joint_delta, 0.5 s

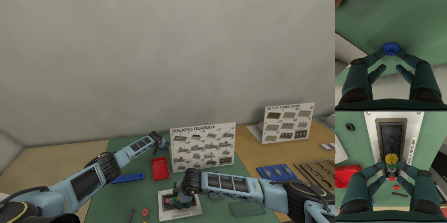R joints 52 28 -100 107 -128 66 68, 288 -12 87, -6 17 -98, -95 -32 0, 25, tips 18 -21 131, 19 20 132, -19 20 131, -19 -20 131. L joints 39 13 -54 45 -148 44 110, 601 152 24, 41 -8 -91, 20 98 0, 23, tips 18 19 131, 19 -20 132, -19 -19 131, -19 19 131. Torso joints 831. Base. Camera 137 17 779, 74 15 -66, 20 -98 0

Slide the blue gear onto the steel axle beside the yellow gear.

R536699522533595444315505t500498500i500503500m500503500r500497500 L501498499495502498498481t500489497i500514495m500514496r500486496 B500500500
